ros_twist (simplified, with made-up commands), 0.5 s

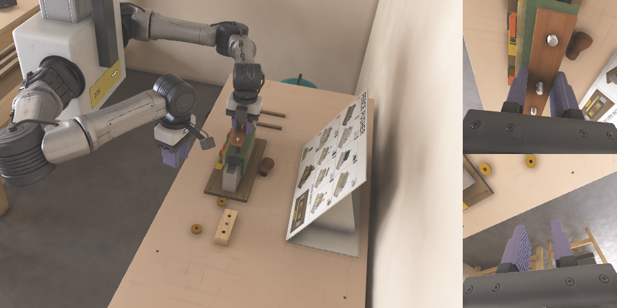R 420 -320 248, 0 0 -100, -27 -96 0, 30. L 525 -26 153, 0 0 -100, 100 -1 0, 31. Base. Camera 716 -1164 989, -15 76 -63, 97 24 6

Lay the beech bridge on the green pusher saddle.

right_twist: {linear: {x: 0.000, y: 0.000, z: 0.000}, angular: {x: 0.00, y: 0.00, z: 0.00}}
right_gripper: {position: 0.030}
left_twist: {linear: {x: 0.000, y: 0.000, z: -0.013}, angular: {x: 0.00, y: 0.00, z: 0.00}}
left_gripper: {position: 0.042}
cmd_vel: {linear: {x: 0.000, y: 0.000}, angular: {z: 0.000}}
